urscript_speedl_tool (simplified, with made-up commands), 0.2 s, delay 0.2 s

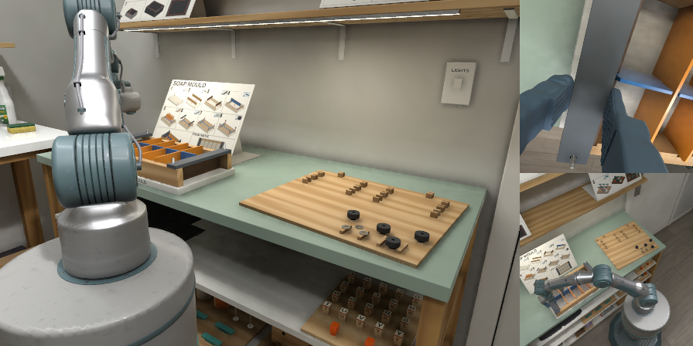R -473 269 1215, 10 99 -8, 80 -12 -58, 35. Base. Camera 359, 0 30 95, 100 -1 0

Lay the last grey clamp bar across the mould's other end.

speedl(in_tool([0.003, 0.004, 0.001, -0.01, -0.01, 0.00]), a=5)
rq_move(113)
set_base([0.000, 0.000, 0.00])
